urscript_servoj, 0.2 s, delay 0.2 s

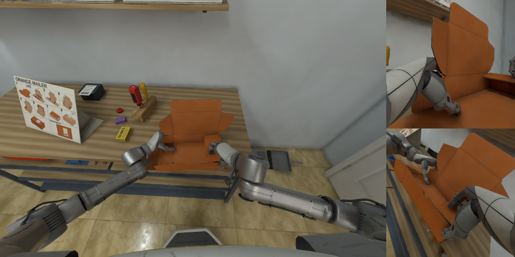R joints 12 48 -60 129 -9 -55 56, 467 -127 877, 23 11 -97, 86 44 25, 63, tips 12 12 134, 25 88 135, 6 94 136, -11 87 131. L joints 18 35 -53 88 24 13 49, 602 67 849, 22 -82 -53, -79 17 -59, 95, tips 11 -3 135, 25 -115 134, 7 -113 135, -11 -113 131. Torso joints 810. Base. Head -3 50. Camera 129 -4 1504, 64 -3 -77, -5 -100 0
servoj([0.2061, 0.8322, -1.0469, 2.2576, -0.1498, -0.9667, 0.9828]) # right
rq_move(100) # right
set_thumb([0.012, 0.012, 0.134]) # right
set_index([0.025, 0.088, 0.135]) # right
set_middle([0.006, 0.094, 0.136]) # right
set_ring([-0.011, 0.087, 0.131]) # right
servoj([0.3068, 0.6129, -0.9253, 1.5441, 0.4269, 0.2334, 0.8564]) # left
rq_move(23) # left
set_thumb([0.011, -0.003, 0.135]) # left
set_index([0.025, -0.115, 0.134]) # left
set_middle([0.007, -0.113, 0.135]) # left
set_ring([-0.011, -0.113, 0.131]) # left
set_torso([0.810])
set_base([0.000, 0.000, 0.0000])
set_head([-0.0513, 0.8710])

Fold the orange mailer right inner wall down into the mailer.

servoj([0.2479, 0.8642, -1.0675, 2.2580, -0.0727, -0.9456, 0.9505]) # right
rq_move(103) # right
set_thumb([0.012, 0.013, 0.134]) # right
set_index([0.025, 0.089, 0.135]) # right
set_middle([0.006, 0.093, 0.136]) # right
servoj([0.3064, 0.6014, -0.9292, 1.5242, 0.4213, 0.2478, 0.8412]) # left
rq_move(6) # left
set_thumb([0.010, 0.004, 0.134]) # left
set_index([0.026, -0.119, 0.132]) # left
set_head([-0.0534, 0.8711])
